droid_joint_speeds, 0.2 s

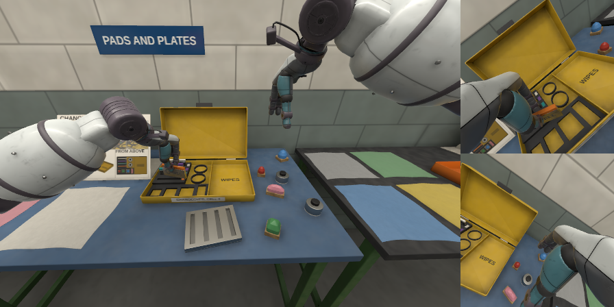R joints 132 45 -67 109 72 -98 58, 738 -153 1173, 0 0 -100, 100 0 0, 119, tips 21 -14 152, 30 130 154, 6 130 155. L joints 100 54 -51 116 58 -84 42, 754 221 976, 4 -1 -100, -98 18 -4, 0, tips 21 -45 153, 24 -70 154, 9 -55 79. Torso joints 326. Base. Camera 257 0 1302, 88 0 -48, 0 -100 0

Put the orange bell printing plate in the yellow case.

[0.00, 0.00, 0.00, 0.00, 0.00, 0.00, 0.00, 0.00, 0.000, 0.000, 0.000, 0.000, 0.000, 0.000, 0.000, 0.000, 0.000, 0.02, -0.04, -0.01, -0.20, -0.27, -0.17, 0.35, 1.00, 0.000, 0.000, 0.000, 0.000, 0.000, 0.000, 0.000, 0.000, 0.000, 0.000, 0.000, 0.000, 0.00]
